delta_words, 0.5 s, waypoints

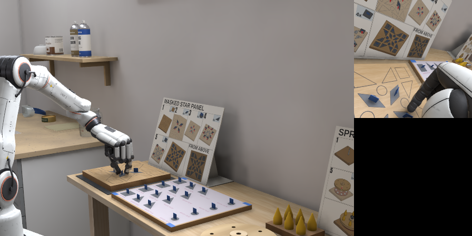R -228 518 1860, 11 99 -3, 94 -11 -31, 2, tips 21 50 176, 23 84 178, 9 63 95, -14 58 86, -31 57 76. Base. Camera 563, 0 17 99, 100 3 0

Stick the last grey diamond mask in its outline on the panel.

R right 6 up 21 near 5 ccw 7 open 4t500497501i500500500m500500509r500500506l501499506 B500500500
